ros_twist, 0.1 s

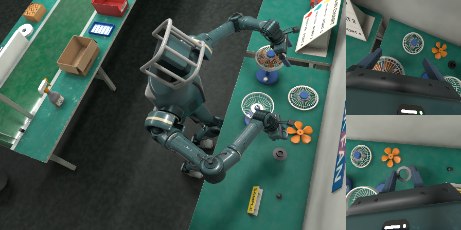R 546 -49 225, 49 17 -86, 32 -95 0, 38. L 489 348 275, 50 6 -86, 11 -99 0, 110. Base. Camera 466 -595 1463, -32 36 -88, 92 34 -20

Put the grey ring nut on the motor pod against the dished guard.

right_twist: {linear: {x: -0.164, y: 0.156, z: 0.077}, angular: {x: -0.01, y: -0.01, z: 0.50}}
right_gripper: {position: 0.027}
left_twist: {linear: {x: 0.000, y: 0.000, z: 0.000}, angular: {x: 0.00, y: 0.00, z: 0.00}}
left_gripper: {position: 0.110}
cmd_vel: {linear: {x: 0.000, y: 0.000}, angular: {z: 0.00}}
